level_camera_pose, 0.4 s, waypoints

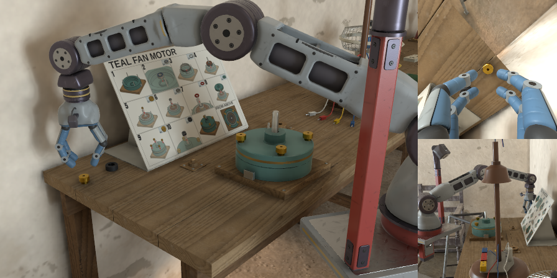R -305 471 1040, -1 100 0, -99 -1 -12, 33, tips 18 -25 146, 18 25 146, -18 25 146, -18 -25 146. Base. Camera 530, 0 38 93, 100 0 0
R424618510499600500401499488033t500500500i500500500m500500500r500500500 B500500500

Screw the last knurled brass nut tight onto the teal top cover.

R423628511499600500401499488034i500499500
